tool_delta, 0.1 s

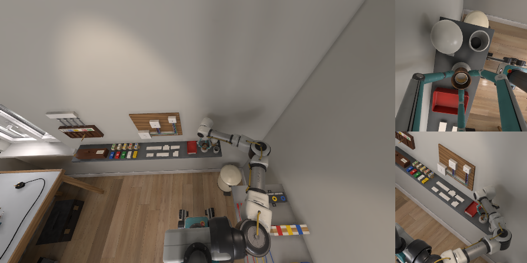R 59 998 575, 0 100 -1, -27 -1 -96, 40, tips 0 -26 199, 23 13 199, -24 14 199. Base. Camera 1058, 0 81 59, 100 0 0

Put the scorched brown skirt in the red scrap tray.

R500501498501500433485t500526492i469481487m532479487 B500500500
